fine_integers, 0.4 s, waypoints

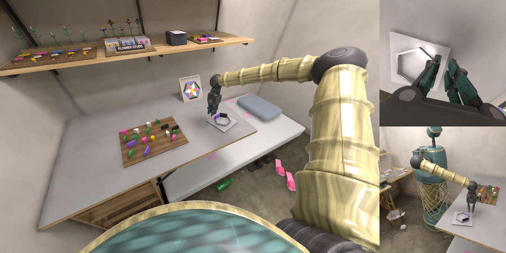R 831 -310 84, 1 0 -100, 85 52 1, 19. Base. Head -10 44. Camera 130 -16 654, 71 -13 -70, -18 -98 0
83133,-31038,8362,15357,27303,91,1941,0,0,0,-1804,7705

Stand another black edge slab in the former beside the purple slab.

81691,-15663,8538,16062,26905,151,1941,3,1,-3,-1804,7705
